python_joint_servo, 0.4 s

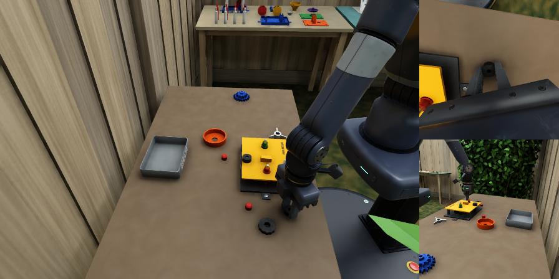R joints -24 45 104 0 31 12, 413 155 15, 0 0 -100, -19 98 0, 25. Torso joints 449. Base. Camera 671 557 617, -10 -76 -64, -99 14 -2
arm.servo_j([-0.412, 0.788, 1.812, 0.005, 0.541, 0.216])
arm.gripper.move(0.025)
torso.move(0.449)
base.move(0.000, 0.000, 0.000)

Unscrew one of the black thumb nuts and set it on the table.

arm.servo_j([-0.412, 0.794, 1.811, 0.004, 0.537, 0.219])
arm.gripper.move(0.038)
